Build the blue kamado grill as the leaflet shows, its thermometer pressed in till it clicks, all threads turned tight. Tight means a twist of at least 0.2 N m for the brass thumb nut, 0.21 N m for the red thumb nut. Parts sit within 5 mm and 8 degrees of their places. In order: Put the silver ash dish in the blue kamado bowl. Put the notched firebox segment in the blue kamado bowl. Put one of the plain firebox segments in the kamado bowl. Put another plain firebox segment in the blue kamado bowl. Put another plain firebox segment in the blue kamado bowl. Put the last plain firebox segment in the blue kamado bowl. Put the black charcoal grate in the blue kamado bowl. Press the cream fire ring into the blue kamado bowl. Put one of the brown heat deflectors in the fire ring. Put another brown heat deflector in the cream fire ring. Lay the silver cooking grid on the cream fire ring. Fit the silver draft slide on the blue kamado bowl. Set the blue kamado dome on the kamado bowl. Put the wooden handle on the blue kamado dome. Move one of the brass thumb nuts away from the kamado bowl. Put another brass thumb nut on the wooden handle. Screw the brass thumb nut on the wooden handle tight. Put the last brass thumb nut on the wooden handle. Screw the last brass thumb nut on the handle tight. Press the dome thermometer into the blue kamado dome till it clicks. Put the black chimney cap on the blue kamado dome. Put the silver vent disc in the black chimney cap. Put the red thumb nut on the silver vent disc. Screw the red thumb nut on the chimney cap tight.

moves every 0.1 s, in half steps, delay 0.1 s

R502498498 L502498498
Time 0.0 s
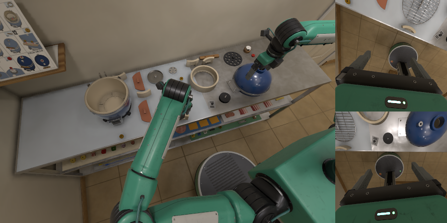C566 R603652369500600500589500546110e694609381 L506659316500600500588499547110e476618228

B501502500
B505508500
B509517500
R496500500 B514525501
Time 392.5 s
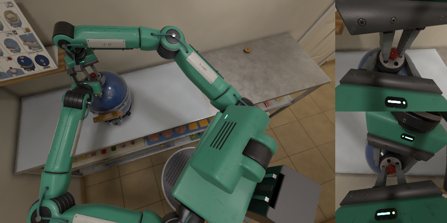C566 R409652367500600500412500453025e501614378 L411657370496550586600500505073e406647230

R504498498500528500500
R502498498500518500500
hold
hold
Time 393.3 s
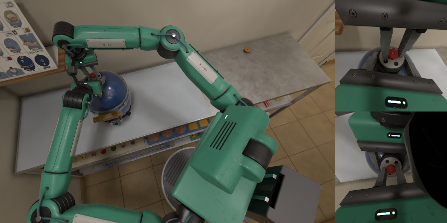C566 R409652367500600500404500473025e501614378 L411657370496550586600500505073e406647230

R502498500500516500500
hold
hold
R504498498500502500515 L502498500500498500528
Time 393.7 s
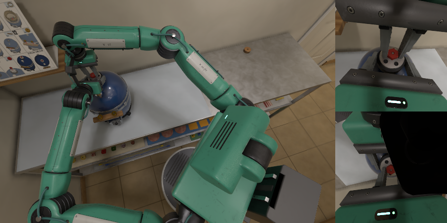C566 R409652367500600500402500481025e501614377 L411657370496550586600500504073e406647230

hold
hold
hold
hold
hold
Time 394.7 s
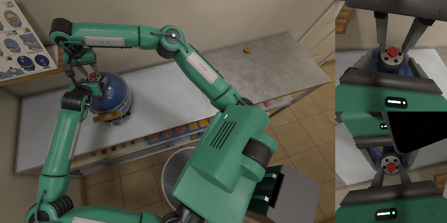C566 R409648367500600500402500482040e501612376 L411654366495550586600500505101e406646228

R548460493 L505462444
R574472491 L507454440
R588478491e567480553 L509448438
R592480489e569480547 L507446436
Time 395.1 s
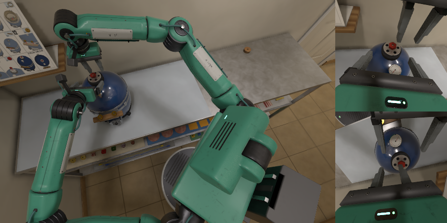C566 R418641365500600500402500481040e508607381 L412647355496550586600500505101e405643218

R590482487 L505444434
R590482487 L505446436
R590482489 L503458452
R586482489 L504474470
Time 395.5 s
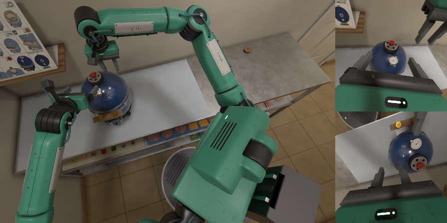C566 R439636363500600500402500481040e523603391 L412635340496550586600500505101e406639206

R566488491 L504488488
R544492493 L502496496
R520496496
R506498498
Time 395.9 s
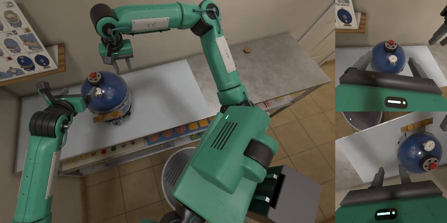C566 R451634361500600500402500481040e534602396 L413633338496551586600500505101e406638203

hold
hold
R504498500
hold
hold
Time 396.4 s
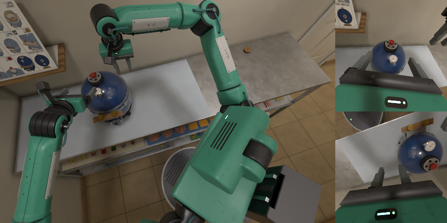C566 R451634361500600500402500481040e534602397 L412633337496551586600500505101e406638203

hold
hold
hold
hold
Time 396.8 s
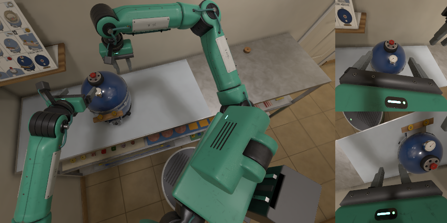C566 R451634361500600500402500481040e534602397 L412633338496551586600500505101e406638203

hold
hold
hold
hold
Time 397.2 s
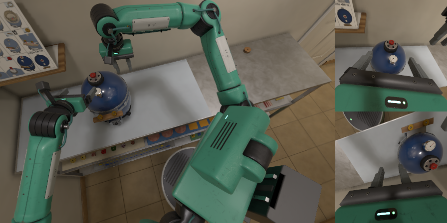C566 R451634361500600500402500481040e534602397 L413633338496551586600500505101e406638203

done
